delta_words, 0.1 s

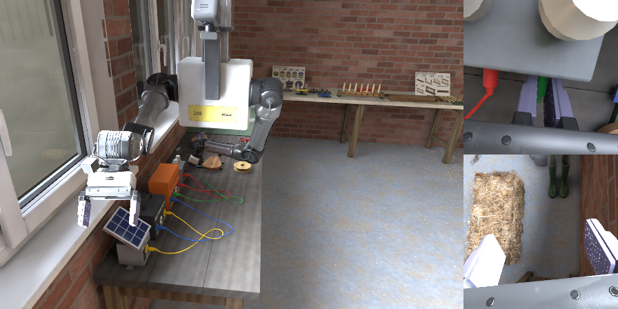R -255 428 572, 5 71 -70, -100 -1 -8, 94. L -218 858 1645, -38 92 4, 10 0 99, 12. Base. Camera 919, 1 42 91, 100 -3 0

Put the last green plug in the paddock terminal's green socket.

R left 2 tipaway 0 L left 14 up 3 near 1 tipleft 1 close 12 B500500500
